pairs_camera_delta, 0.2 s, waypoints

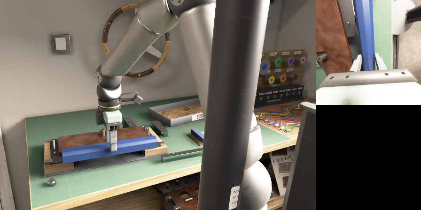R -148 124 845, -2 95 33, 37 31 -88, 39. Base. Camera 1333, 2 -95 -32

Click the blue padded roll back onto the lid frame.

position x=-14 y=-19 z=+30 rotation rx=+0.0 ry=+0.1 rz=+0.0 grip=-39 | base forward=+0 left=+0 turn_left=+0.0
